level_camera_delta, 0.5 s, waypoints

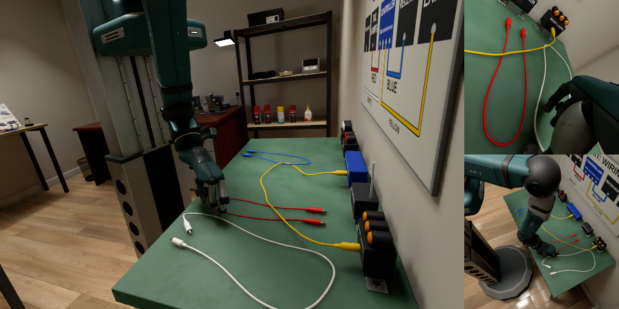R -81 281 458, -9 99 -6, 54 0 -84, 35, tips 15 13 111, 15 82 113, 7 44 74. Base. Camera 298, -4 33 94, 99 12 0

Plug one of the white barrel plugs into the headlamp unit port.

R500499501502504498487t501510495i501489495m500500500 B500500500
